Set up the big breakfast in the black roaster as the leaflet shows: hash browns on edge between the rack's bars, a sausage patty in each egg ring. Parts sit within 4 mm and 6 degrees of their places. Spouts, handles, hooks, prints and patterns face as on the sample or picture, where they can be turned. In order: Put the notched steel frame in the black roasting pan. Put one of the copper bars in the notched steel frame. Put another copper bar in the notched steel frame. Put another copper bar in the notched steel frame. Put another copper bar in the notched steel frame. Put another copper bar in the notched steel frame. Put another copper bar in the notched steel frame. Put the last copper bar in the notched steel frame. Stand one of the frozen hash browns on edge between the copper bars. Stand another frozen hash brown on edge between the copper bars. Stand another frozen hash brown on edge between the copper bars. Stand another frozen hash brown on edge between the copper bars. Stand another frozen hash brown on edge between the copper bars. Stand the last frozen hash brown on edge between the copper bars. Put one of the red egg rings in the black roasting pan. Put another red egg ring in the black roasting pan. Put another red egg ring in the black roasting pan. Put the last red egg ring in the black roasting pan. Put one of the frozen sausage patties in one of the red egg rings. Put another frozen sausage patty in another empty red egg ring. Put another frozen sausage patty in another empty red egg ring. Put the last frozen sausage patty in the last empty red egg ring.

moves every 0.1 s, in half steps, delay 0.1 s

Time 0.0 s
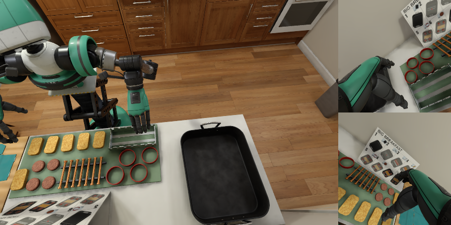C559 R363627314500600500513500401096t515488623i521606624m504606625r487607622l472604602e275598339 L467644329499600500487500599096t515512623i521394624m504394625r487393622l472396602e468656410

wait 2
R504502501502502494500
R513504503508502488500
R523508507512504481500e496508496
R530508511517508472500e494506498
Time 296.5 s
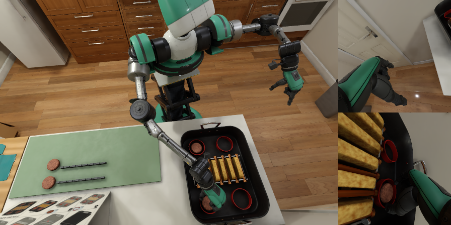C559 R543700257481590460592502461039t515508624i515582625m506544567r490542560l479540554e469652342 L633662371500600500446500584063t515507624i515400626m506457574r490459566l479461559e633635474

Rt500501500m500500505
Rm500500503r500500502l501499503
Rm500500502
Rr500500502
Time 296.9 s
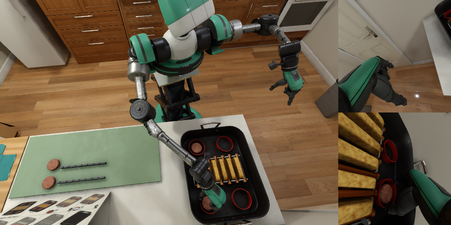C559 R543700257481590460592502461041t515508624i515585625m506543573r490542563l479538558e469652342 L633662371500600500446500584063t515507624i515400626m506457574r490459566l479461559e633635474

Rl500501501
Rr500499501
R499490501t500497500i500503500r500499501
R499476501e497484495
R496456502r500499501
R487436502
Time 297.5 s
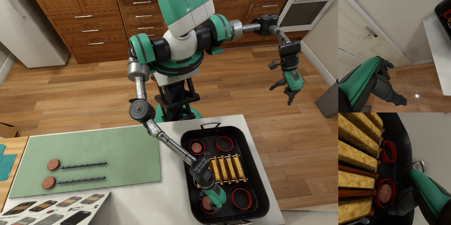C559 R543698257481590460592502461044t515507624i515587625m506543574r490541565l479539559e469651342 L633662371500600500446500584063t515507624i515400626m506457574r490459566l479461559e633635474

R473426506500502500500
R452426508500504500500
R430440515501506499500
R408454520503506497500
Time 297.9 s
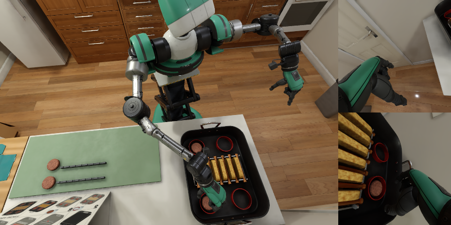C559 R538684258481590460592502460045t515506624i515588625m506543574r490540566l479539559e462647341 L633662371500600500446500584063t515507624i515400626m506457574r490459566l479461559e633635474

R394474523504508498500e396492512
R387490522504512498500
R385502524504514498500
R385510524504514496500
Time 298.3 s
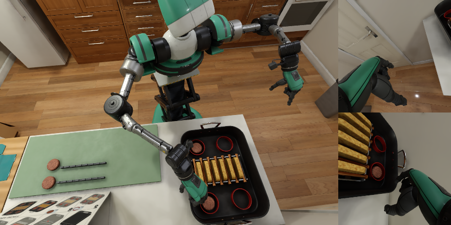C559 R518678262480591462589501455045t515506624i515588625m506543574r490540566l479539559e442645343 L633662371500600500446500584063t515507624i515400626m506457574r490459566l479461559e633635474

R387512525504514496500
R387514525504514496500
R387512525503514497500
R385514524504514498500
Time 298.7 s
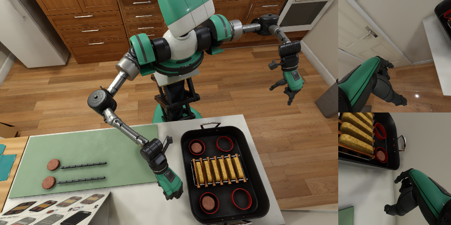C559 R495680267480592466584499446045t515506624i515588625m506543574r490540566l479539559e422646351 L633662371500600500446500584063t515507624i515400626m506457574r490459566l479461559e633635474

R387512522505514497500
R387512522504514496500
R388512524504514496500
R388514524503514497500
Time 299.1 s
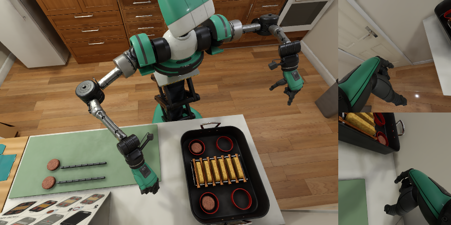C559 R472682271479593470579498438045t515506624i515588625m506543574r490540566l479539559e407643363 L633662371500600500446500584063t515507624i515400626m506457574r490459566l479461559e633635474

R388512524503514497500
R388512524504514496500
R387512522504514496500
R385512524504514496500
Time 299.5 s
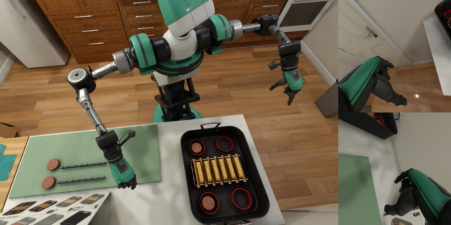C559 R450685276479594473572497431045t515506624i515588625m506543574r490540566l479539559e397638376 L633662371500600500446500584063t515507624i515400626m506457574r490459566l479461559e633635474

R385512524503514497500
R388512524503514497500e480476549
R388514524504514498500e484484545
R388512524504514496500
